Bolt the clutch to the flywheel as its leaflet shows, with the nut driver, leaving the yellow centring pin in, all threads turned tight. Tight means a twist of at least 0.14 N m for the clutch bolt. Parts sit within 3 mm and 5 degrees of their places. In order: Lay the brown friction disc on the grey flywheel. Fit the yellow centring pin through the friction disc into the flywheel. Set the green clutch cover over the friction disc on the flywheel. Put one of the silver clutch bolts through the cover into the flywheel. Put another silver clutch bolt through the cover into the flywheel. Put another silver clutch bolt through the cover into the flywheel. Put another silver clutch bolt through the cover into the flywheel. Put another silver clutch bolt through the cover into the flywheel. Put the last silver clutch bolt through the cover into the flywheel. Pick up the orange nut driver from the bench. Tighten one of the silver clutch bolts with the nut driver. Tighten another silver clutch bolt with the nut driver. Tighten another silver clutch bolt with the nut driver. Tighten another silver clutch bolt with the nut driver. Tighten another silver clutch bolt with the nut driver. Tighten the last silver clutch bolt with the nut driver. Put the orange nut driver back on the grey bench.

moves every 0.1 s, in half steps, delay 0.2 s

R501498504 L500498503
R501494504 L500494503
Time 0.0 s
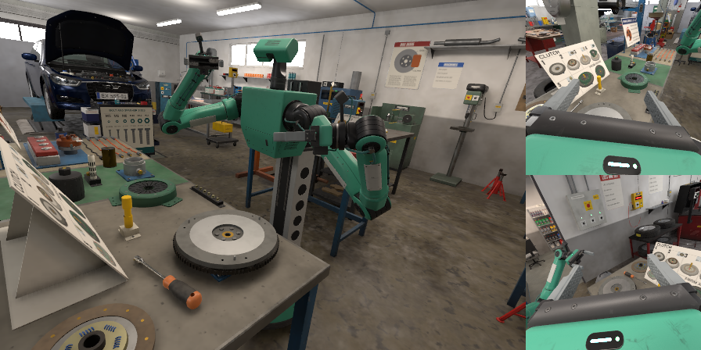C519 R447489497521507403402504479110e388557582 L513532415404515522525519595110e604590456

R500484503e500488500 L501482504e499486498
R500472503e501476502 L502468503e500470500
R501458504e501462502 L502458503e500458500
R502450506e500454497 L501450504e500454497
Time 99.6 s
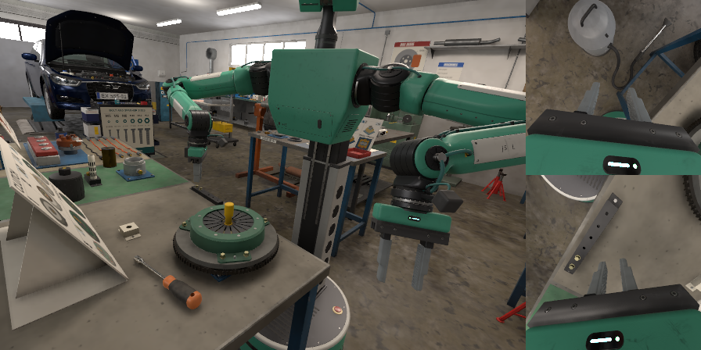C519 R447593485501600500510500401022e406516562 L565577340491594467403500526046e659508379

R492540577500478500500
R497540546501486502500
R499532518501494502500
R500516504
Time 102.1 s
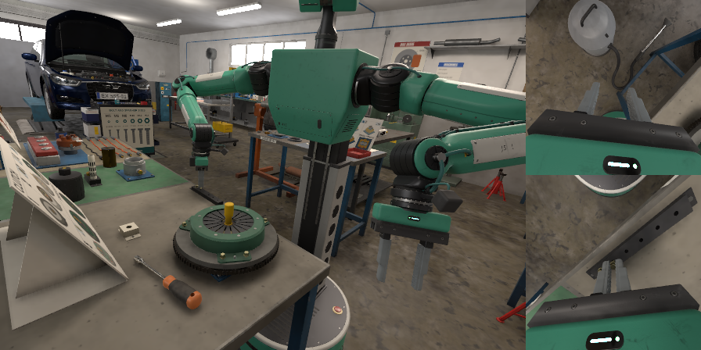C519 R448602497500600500527500404009e410514574 L565577340491594467403500526046e659508379

R558462435500480500500
R567468425500478500500e476532386
R568476424500480500500e482532376
R565482430500482500500e492528378
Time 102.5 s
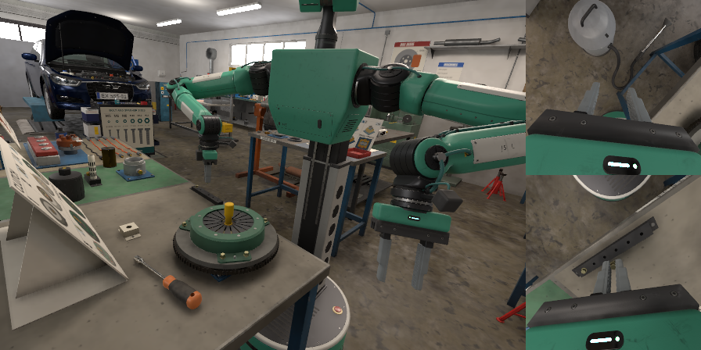C519 R460594482500600500541500409009e406519557 L565578340491594467403500526046e659508379

R561486436500482500500
R554484442500482500500
R553480442499484498500
R556476436499482498500
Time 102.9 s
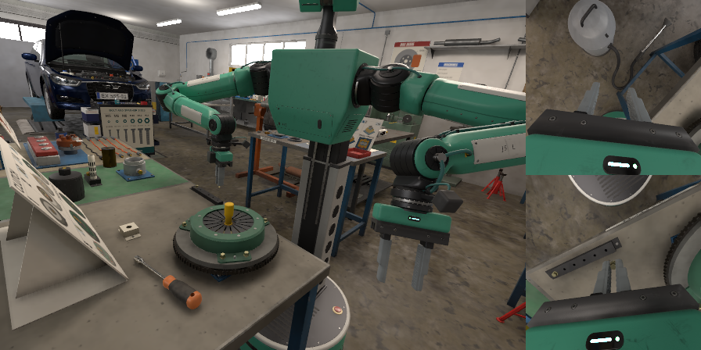C519 R473591468500600501553501415009e405524532 L565577340491594467403500526046e659508379

R563474427498480501500
R566476423498480501500
R568480424500480500500
R566486423500480500500
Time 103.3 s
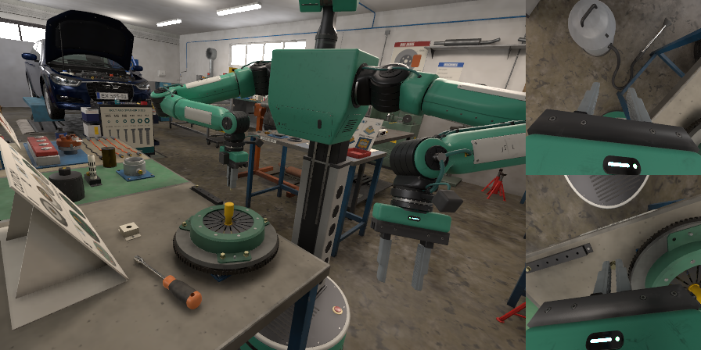C519 R485587454500600501563500422009e410527508 L565578340491594467403500526046e659508379

R563494427500480500500
R552510441499482498500
R540524457497486499500
R519534480497492499500
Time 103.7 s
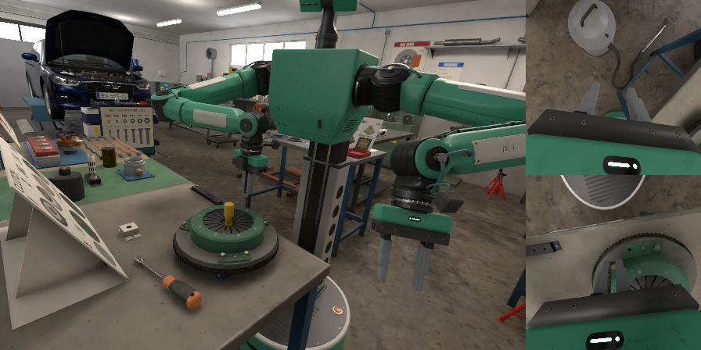C519 R498586438500600502574501432009e420528487 L565578339491594467403500526046e659508379

R506536495
R499528503
R499518503
hold
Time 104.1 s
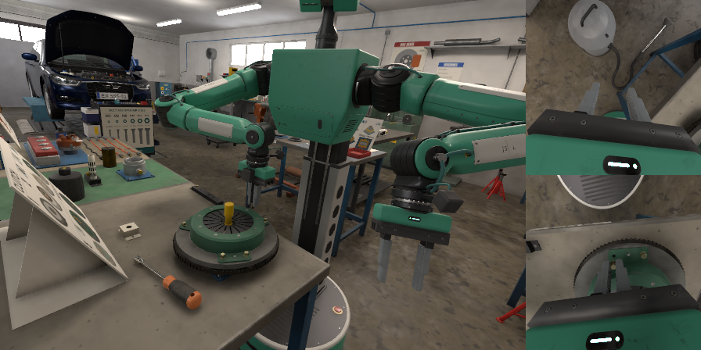C519 R501593435501600501576500435009e423531484 L565577340491594467403500526046e659508379

hold
hold
hold
R502506504
R502514504
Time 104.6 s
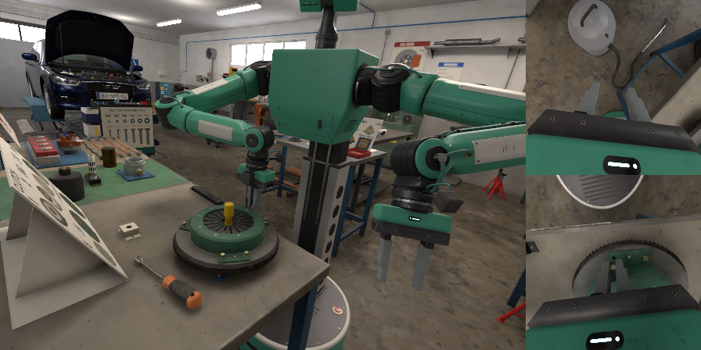C519 R501594434500600500576500435009e423532484 L565578340491594467403500526046e659508379

R502514504
R501510502
R499506503
R498506501
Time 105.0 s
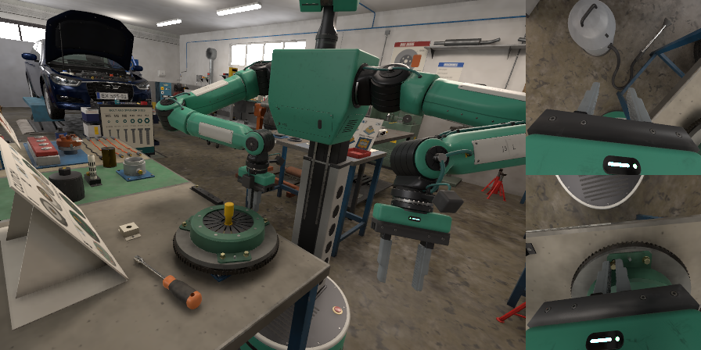C519 R501598435500600501576500435009e424533485 L565578340491594467403500526046e659508379

R498506501
R499506503
R499506503
R499504503500504500500
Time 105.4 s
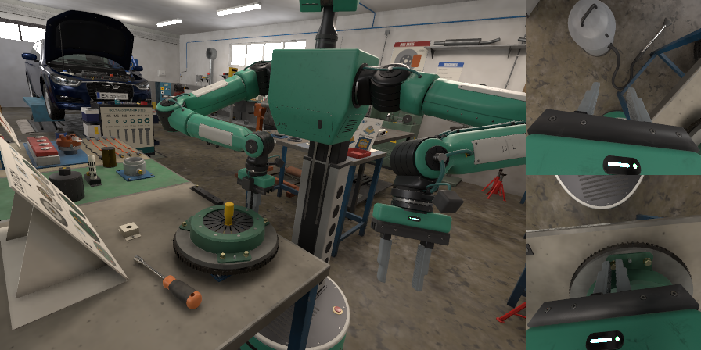C519 R501599434501600500576500435009e424534485 L565577340491594467403500526046e659508379

R499504503500526500500
R499504503500548500500
R499504503500560500500
R499504503500562500500
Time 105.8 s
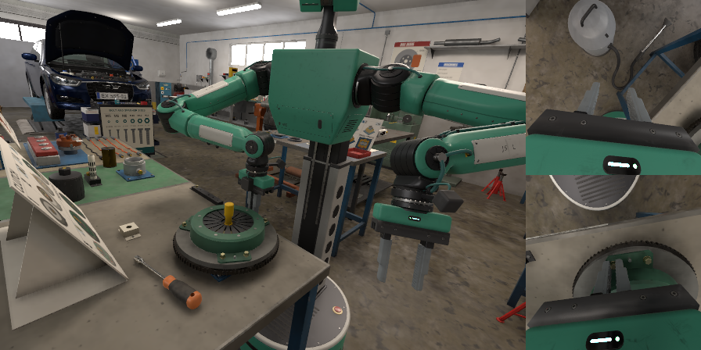C519 R501599434501600501563500422009e425536486 L565577340491594467403500526046e659508379

R499504503500562500500
R499504503500558500500
R499504503500538500500
hold
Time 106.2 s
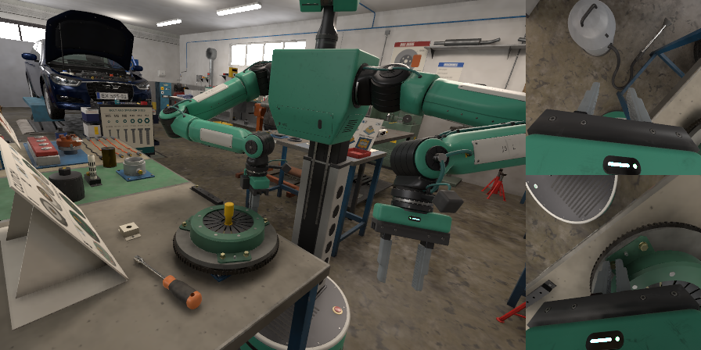C519 R501599434501600501523501403009e426541488 L565577340491594467403500526046e659508379

R499498503
R500492504
R500490504
hold
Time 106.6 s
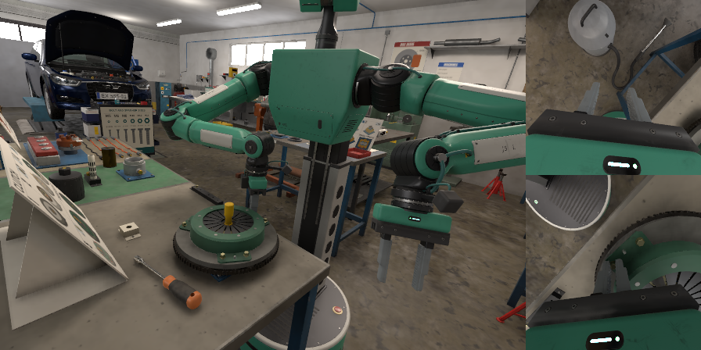C519 R501599434501600501517501401009e426542488 L565578339491594467403500526046e659508379

hold
R499494503498500501510
R499498503500500500507
R499500503500500500500
R499498503
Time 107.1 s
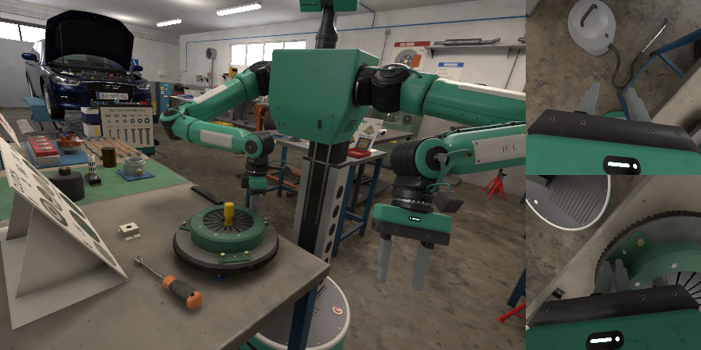C519 R501599434501600500517500401018e426542489 L565577340491594467403500526046e659508379

R501482502
R500464504500500500506
R497454508
R491452513
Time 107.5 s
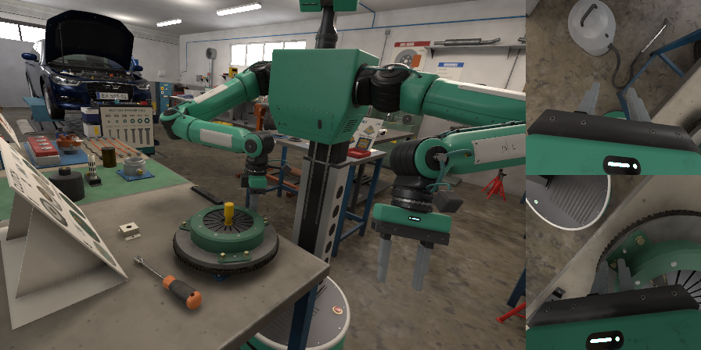C519 R501597434501600500517500401016e426540488 L565578340491594467403500526046e659508379

R477460531500498500500
R459472550
R443486568
R434496577500498500500
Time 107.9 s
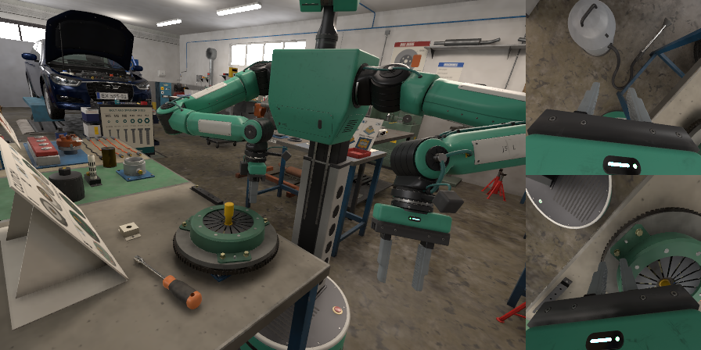C519 R497587439501600500518500402022e420536493 L565578339491594467403500526046e659508379

R431506580
R433510580
R438514575502498499500
R439514573
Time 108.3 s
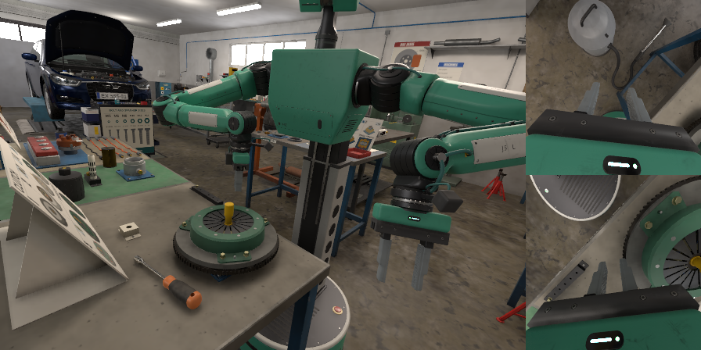C519 R483587455501600500519500402022e410532515 L565577340491594467403500526046e659508379

R444510566500498500500
R447506562
R442506569501498502500
R435506579
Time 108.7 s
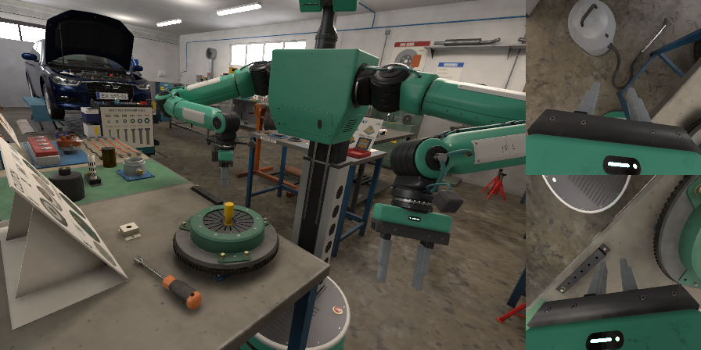C519 R469590471501600500520500402022e406527538 L565577340491594467403500526046e659508379

R431508580500498500500
R433510580500496500500
R433516580
R434522577
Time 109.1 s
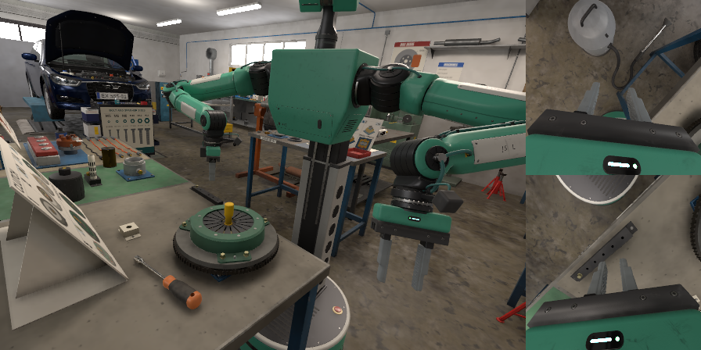C519 R457591486501600500522500402022e407517565 L565577340491594467403500526046e659508379

R443530566500498500500
R455536554
R473536532
R491530513
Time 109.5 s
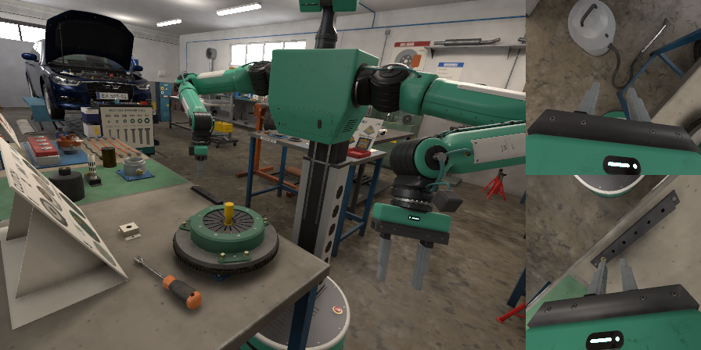C519 R443597501501600500524500403022e413509583 L565577340491594467403500526046e659508379

R499516503
hold
R501498502
hold
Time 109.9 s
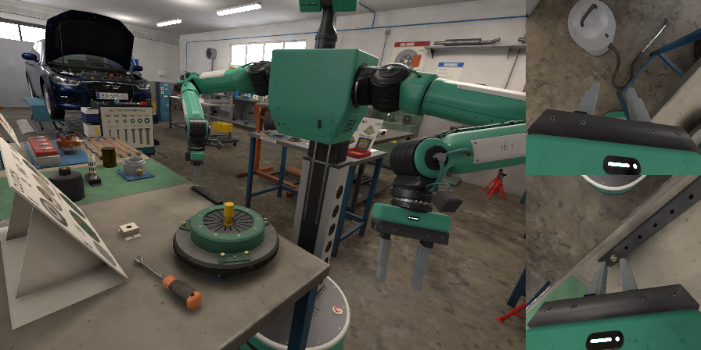C519 R441602504501600500524500403022e414510584 L565577340491594467403500526046e659508379

hold
hold
R502498499
hold
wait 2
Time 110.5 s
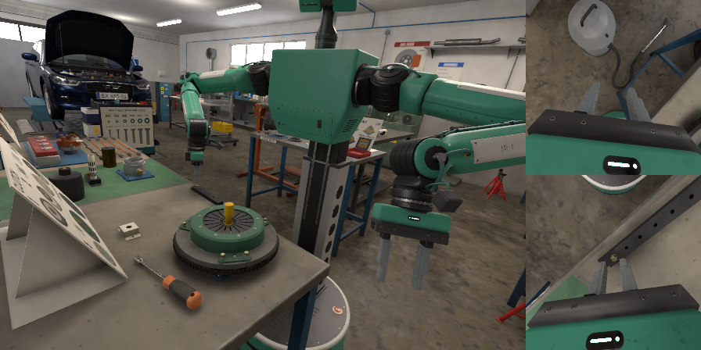C519 R441602504501600500524500403022e414510584 L565577340491594467403500526046e659508379

R501516502
R501532502
R501532502
R503522501
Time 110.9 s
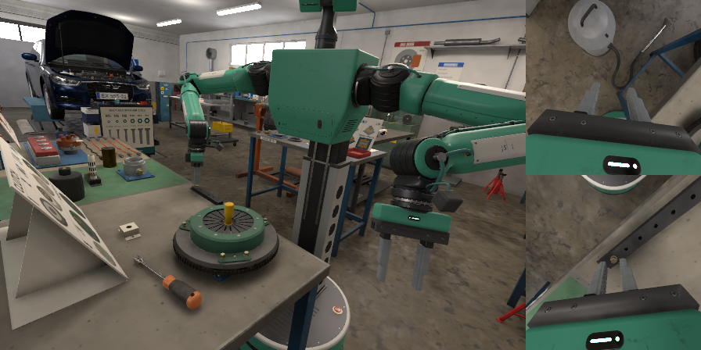C519 R441606504501600500524500403022e413512583 L565577340491594467403500526046e659508379

R503512501
hold
hold
R501498502500500500478
